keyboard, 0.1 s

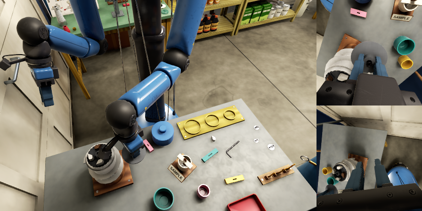R -398 485 400, -13 90 -41, -63 24 74, 27. L -108 608 267, -1 100 1, 63 1 -78, 26. Base. Camera 1620, -3 80 60, 100 3 0

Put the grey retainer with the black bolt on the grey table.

L> d4 f24 s3 x26
